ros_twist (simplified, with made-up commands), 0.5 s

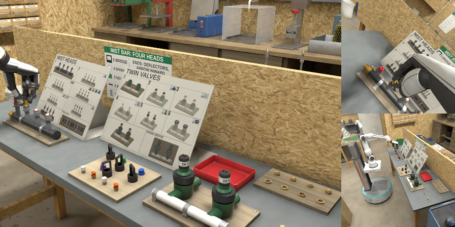R 510 223 130, 6 -1 -100, 90 42 5, 6, tips 22 52 177, 35 79 178, 9 81 178, -15 59 84, -31 58 76. Base. Camera 95 -1225 581, 59 73 -35, 77 -63 0

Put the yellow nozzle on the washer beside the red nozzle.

twist: {linear: {x: -0.001, y: 0.000, z: -0.010}, angular: {x: -0.01, y: -0.01, z: 0.00}}
gripper: {position: 0.000}
thumb: {thumb_x: 0.000, thumb_y: 0.000, thumb_z: 0.000}
index: {index_x: 0.000, index_y: 0.000, index_z: 0.000}
middle: {middle_x: 0.000, middle_y: 0.000, middle_z: 0.000}
ring: {ring_x: 0.000, ring_y: 0.000, ring_z: 0.000}
little: {little_x: 0.000, little_y: 0.000, little_z: 0.000}
cmd_vel: {linear: {x: 0.000, y: 0.000}, angular: {z: 0.000}}
